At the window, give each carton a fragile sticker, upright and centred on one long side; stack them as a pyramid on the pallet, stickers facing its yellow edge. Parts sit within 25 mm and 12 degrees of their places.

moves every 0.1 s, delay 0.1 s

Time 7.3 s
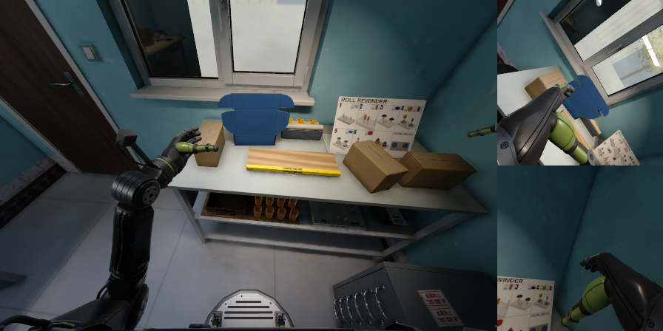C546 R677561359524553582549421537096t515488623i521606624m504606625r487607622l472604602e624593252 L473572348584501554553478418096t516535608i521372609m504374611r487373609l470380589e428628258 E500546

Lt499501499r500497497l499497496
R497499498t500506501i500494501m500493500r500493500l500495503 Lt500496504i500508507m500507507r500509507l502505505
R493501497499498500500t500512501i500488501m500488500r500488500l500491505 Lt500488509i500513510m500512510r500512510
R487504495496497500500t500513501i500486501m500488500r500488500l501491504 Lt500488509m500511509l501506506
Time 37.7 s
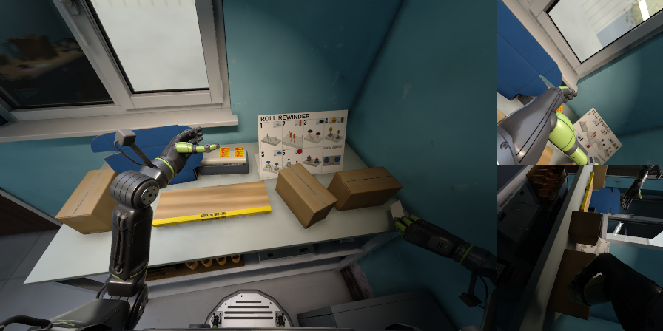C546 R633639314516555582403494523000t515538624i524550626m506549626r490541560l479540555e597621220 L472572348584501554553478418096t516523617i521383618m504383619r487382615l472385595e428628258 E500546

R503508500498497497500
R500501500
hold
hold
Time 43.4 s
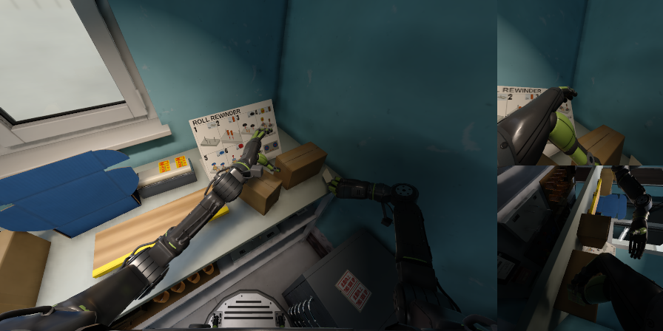C546 R591641357484557581402497483000t515538625i524550626m507549626r490541560l479540555e596620256 L526594360577544545514558420096t516523617i521383618m504383619r487382615l472385595e437621277 E500546

L524505501509505515500
L523507501510506515500
L523508501510506515500
L523508500510506515500
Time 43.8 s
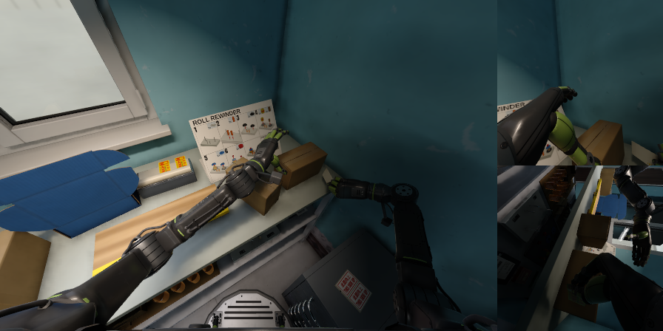C546 R591641357484557581402497483000t515538625i524550626m507549626r490541560l479540555e596620256 L537598361570555546493569428096t516523617i521383618m504383619r487382615l472385595e439615285 E500546

L523509500510506514500
L522510500511507514500
L521512500511507514500
L521512500511507513500
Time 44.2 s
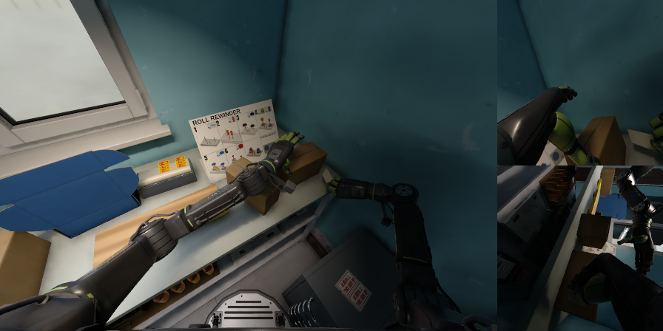C546 R591641357484557581402497483000t515538625i524550626m507549626r490541560l479540555e596620256 L546603361562561549473575440096t516523617i521383618m504383619r487382615l472385595e441611289 E500546

L521513500511508513500
L520513500512508513500
L519514500512508512500
L520515499511508512500
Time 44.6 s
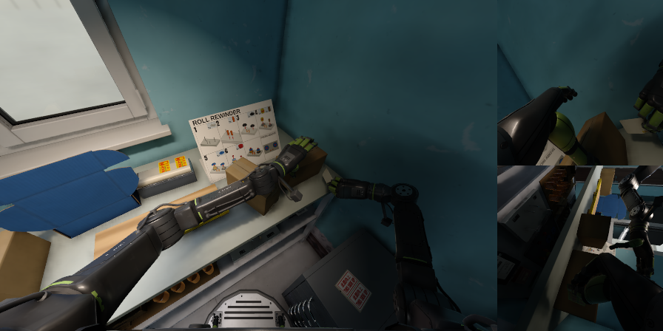C546 R591641357484557581402497483000t515538625i524550626m507549626r490541560l479540555e596620256 L556610362555564554450577460096t516523617i521383618m504383619r487382615l472385595e447605295 E500546

L520515499511508512500
L519516500512509512500
L517516500511508511500e516487508
L513511499509506508500e513488507
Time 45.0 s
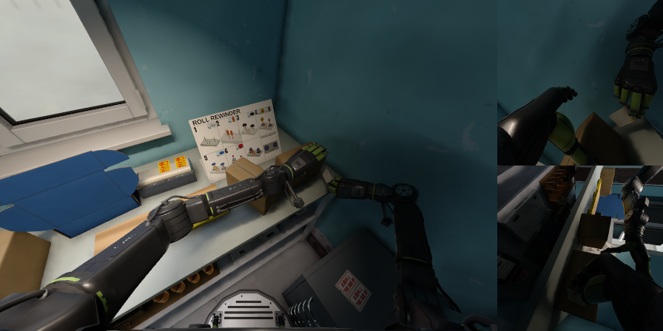C546 R591641357484557581402497483000t515538625i524550626m507549626r490541560l479540555e596620256 L563617363551564557434572477096t516523617i521383618m504383619r487382615l472385595e452602298 E500546

L508507499506504505500e510492504
L503503499503503503500e506496501
hold
hold
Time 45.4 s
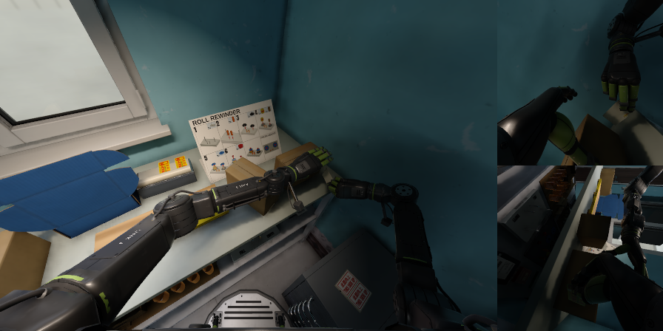C546 R591641357484557581402497483000t515538625i524550626m507549626r490541560l479540555e596620256 L567620363549563560428568487096t516523617i521383618m504383619r487382615l472385595e456598300 E500546

hold
hold
hold
L500498499
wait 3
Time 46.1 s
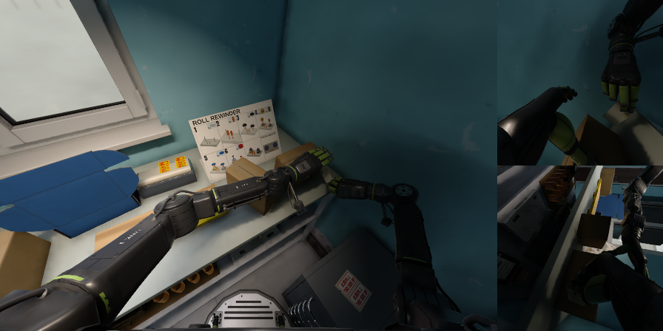C546 R591641357484557581402497483000t515538625i524550626m507549626r490541560l479540555e596620256 L567620363549563559428568487096t516523617i521383618m504383619r487382615l472385595e456598300 E500546

L495498502
L490498506
L487498510
L486499511
L486499512
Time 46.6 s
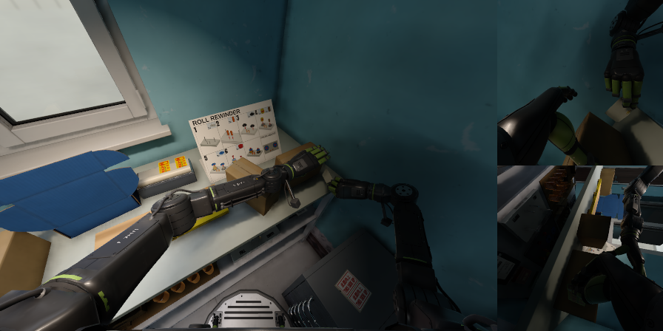C546 R591641357484557581402497483000t515538625i524550626m507549626r490541560l479540555e596620256 L564620366549563559428568487096t516523617i521383618m504383619r487382615l472385595e455598300 E500546

L485499512t499500500
L485499512t498500500
L486499512
L487498511
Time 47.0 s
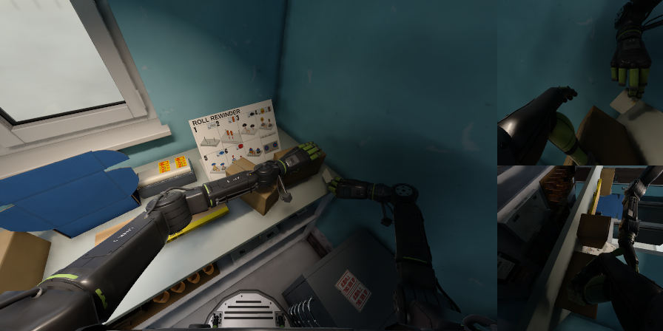C546 R591641357484557581402497483000t515538625i524550626m507549626r490541560l479540555e596620256 L558620371549564559428568486096t517523617i521383618m504383619r487382615l472385595e452597301 E500546

L489498508t498500500
L493498504
Lt498500500
Lt498500500
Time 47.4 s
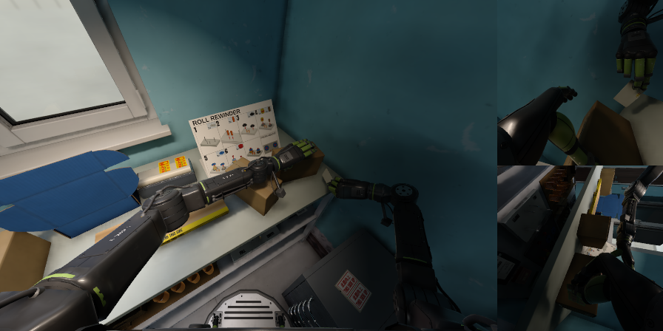C546 R591641357484557581402497483000t515538625i524550626m507549626r490541560l479540555e596620256 L554620375549563559428568487096t515523617i521383618m504383619r487382615l472385595e450596302 E500546

hold
R498499499 L500498498
R492499499500503500500 L502497493t499500500
R485499498500507499500 L505492488t501500500
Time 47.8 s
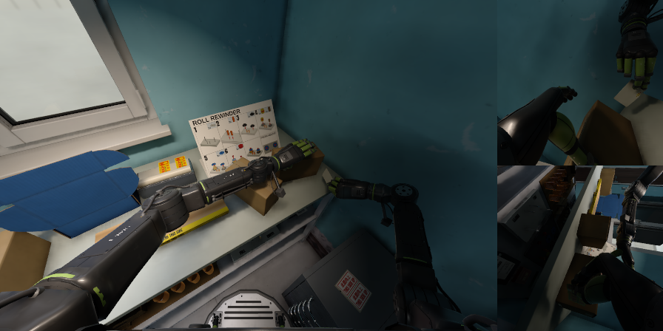C546 R591641357484557581402497483000t515538625i524550626m507549626r490541560l479540555e596620256 L554620375549563560428568487096t514523617i521383618m504383619r487382615l472385595e450596302 E500546

R475499497500512499500 L505481482
R469499496500514499500 L502470479
R472499497500513500500 L496463479
R480498498500509500500 L491461481
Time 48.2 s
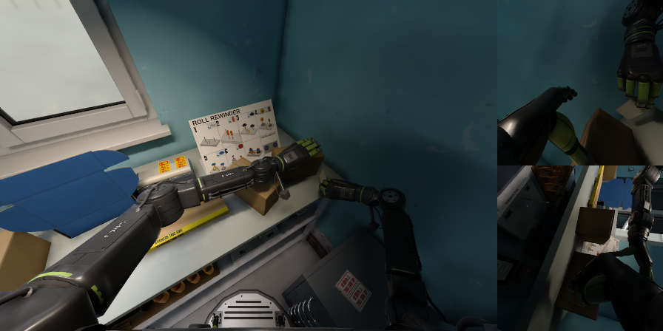C546 R581642356499557582400498500000t515538625i524550626m507549626r490541560l479540555e587627247 L556611367549563560428568487096t515523617i521383618m504383619r487382615l472385595e444588306 E500546

R490498499501504500500 L484461484
L479461485
R500499499500500500500 L476462485e471465506
L477464486e474465504
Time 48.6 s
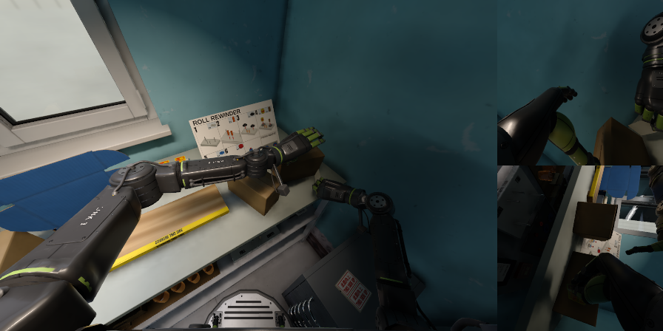C546 R577642356504557582400498506000t515538625i524550626m507549626r490541560l479540555e585628246 L550596361549563560428568486096t515523617i521383618m504383619r487382615l472385595e435578309 E500546

L481472489
L488482492
L494491496
hold
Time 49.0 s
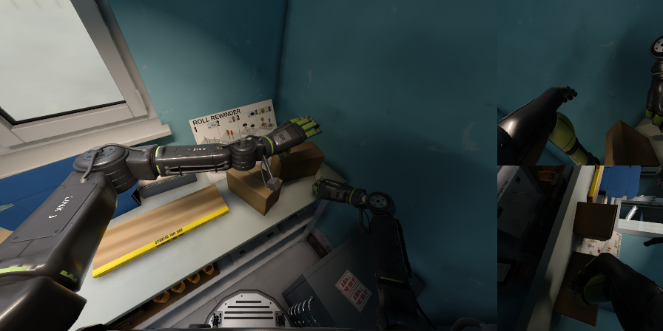C546 R578641356504557582400498506000t515538625i524550626m507549626r490541560l479540555e585628246 L543584357549563560428568487096t515523617i521383618m504383619r487382615l472385595e426566310 E500546

hold
hold
R494500506501501499500
R489501512501500497500
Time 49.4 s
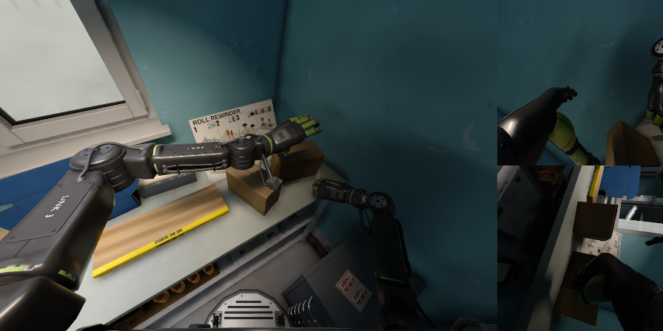C546 R578641356504557582400498506000t515538625i524550626m507549626r490541560l479540555e585628246 L543584356549564559428568487096t515523617i521383618m504383619r487382615l472385595e426566310 E500546

R483501516501498498500
R480501515501495499500
R479500513500491499500
R482499511500487499500 L499498499
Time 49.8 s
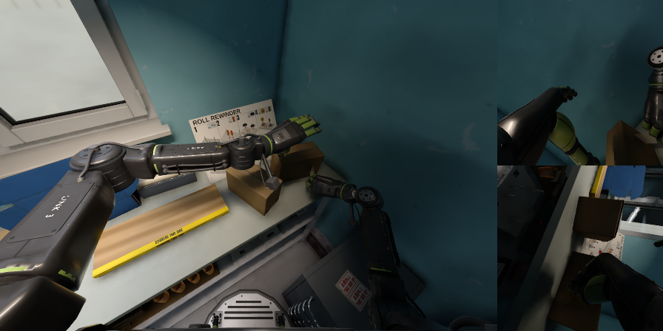C546 R572643362503556583400500503000t515538625i524550626m507549626r490541560l479540555e583628252 L543584357549564559428568487096t515523617i521383618m504383619r487382615l472385595e426566310 E500546

R487498511500484500500
R490498512500483500500
R492498512500483500500
R495498511501484500500
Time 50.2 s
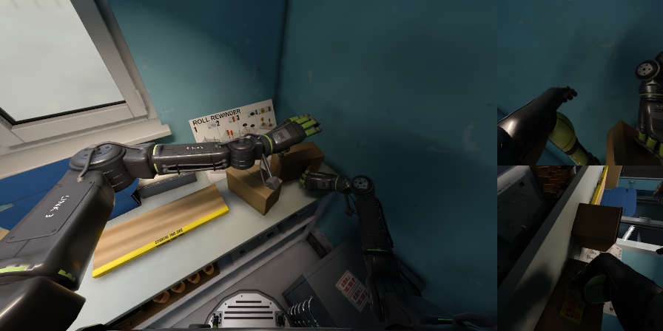C546 R564643368483556581402501478000t515538625i524550626m507549626r490541560l479540555e586622266 L543584356549564559428568487096t515523617i521383618m504383619r487382615l472385595e426566310 E500546

R497498508501488500500
R498498505500492500500
hold
hold
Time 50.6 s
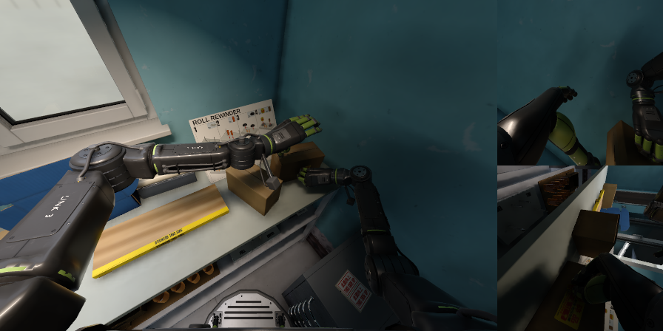C546 R563642371469556577407500463000t515538625i524550626m507549626r490541560l479540555e587617273 L543584356549564559428568487096t515523617i521383618m504383619r487382615l472385595e426566310 E500546

hold
hold
R504499502500495499500t500505498i499498499m499497498
R509499506500490499500t500502500i500499500m500499500
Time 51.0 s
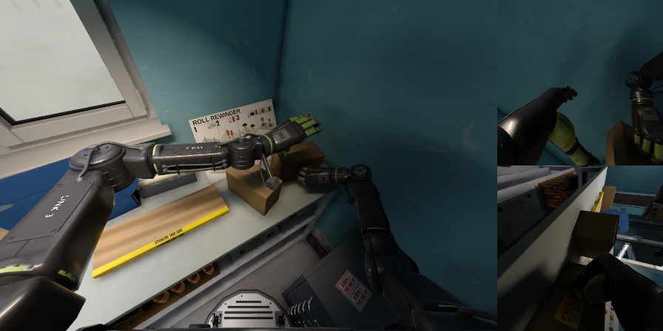C546 R563642371470556577407501463000t515538625i524551626m507549626r490541560l479540555e587618273 L543584356549564559428568487096t515523617i521383618m504383619r487382615l472385595e426566310 E500546

R509499507500488500500t500499500i500501500m500501500
R506499506500488500500t500497500i500504500m500503500
R505499506500488500500t500495499i500506500m500505499
R503498507500490500500t500484499i501517500m501520499r500500502l500500502
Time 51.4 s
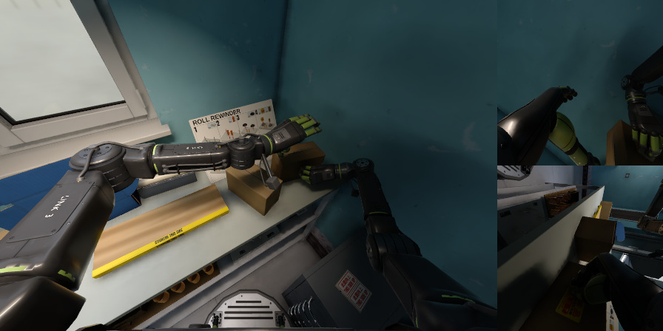C546 R566643374456556570416501446001t515536625i524552626m507551626r490541560l479540555e588606286 L543584356549564559428568487096t515523617i521383618m504383619r487382615l472385595e426566310 E500546

R500497504500494499500t500478499i500519500m500530498r500499503
R497497501t500485500i500520500m500528497l500500503
R496498499500499500500t500492500i500513499m498520498r500500502
R496498499t499496500i499510499m499502501r500500502l500500502
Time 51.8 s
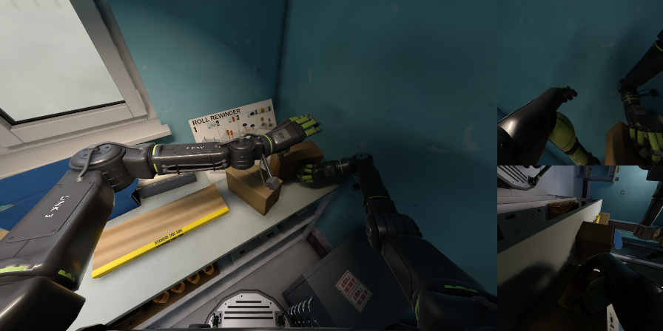C546 R566642376451556566420501440046t516517624i525575626m507582623r490540563l479539558e587601291 L543584356549564559428568487096t515523617i521383618m504383619r487382615l472385595e426566309 E500546

R496499498m500495502r500500502
R496499498i499502500m500493502
R496498498t500506500i500498501m500502501
R496498499t500508499i500497500m500504500r500500498l501500498
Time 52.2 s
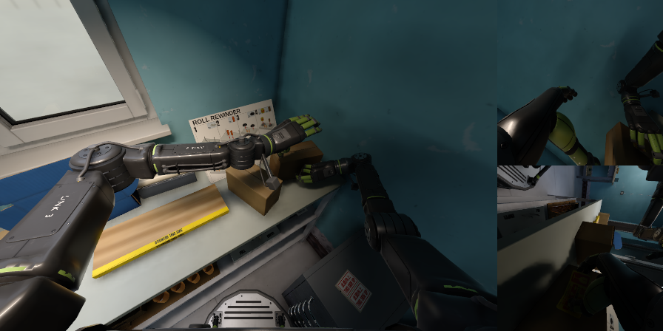C546 R565643376450556566420500439051t515515624i524581625m506579625r490540565l478539559e587602291 L543584356549564559428568487096t515523617i521383618m504383619r487382615l472385595e426566310 E500546

R496498499498500498500t500507500i500497500r500500497
R496498499496500495500t500504500i500498500m500501500r500500497l500500497
R497497500493500492500m500499500r500501498
R497496501491500491500t500502500i500498500r500501498l500501498
